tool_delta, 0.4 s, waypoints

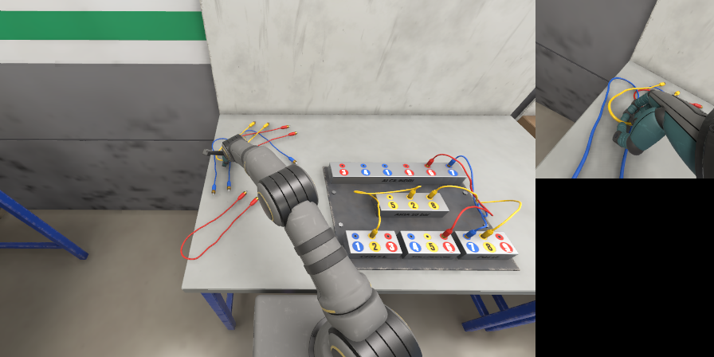R -155 644 618, -34 94 3, 9 1 100, 0, tips 15 31 90, 17 43 91, 5 37 58. Base. Head 0 50. Camera 650, 0 77 64, 100 0 0

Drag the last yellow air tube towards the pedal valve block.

R514512392500513500501t500504499i501496498m500500497
